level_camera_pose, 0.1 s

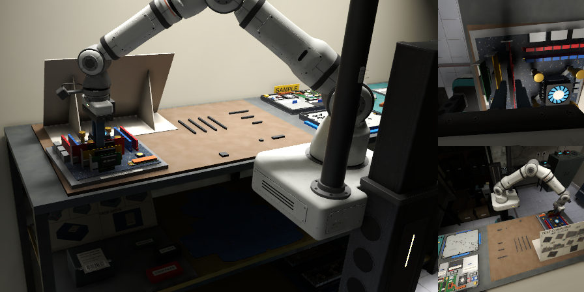R -302 481 1120, 0 100 0, -55 0 83, 15. Base. Camera 1430, 2 39 92, 100 -6 0
R425620530500600500445500583015 B500500500

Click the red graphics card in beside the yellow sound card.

R425612530500600500445500583015
